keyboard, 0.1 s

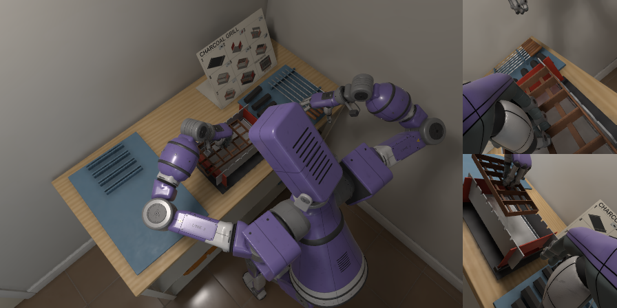R 334 970 664, 0 100 0, -95 0 31, 96, tips 16 -12 123, 21 106 124, 4 106 126, -12 107 122. L -17 1040 575, 0 100 0, -80 0 -60, 0, tips 16 -41 124, 23 -54 125, 7 -53 125, -10 -43 55. Base. Camera 1222, 1 89 46, 100 -1 0

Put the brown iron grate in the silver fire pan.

R> x1 B 3 -15 0.8
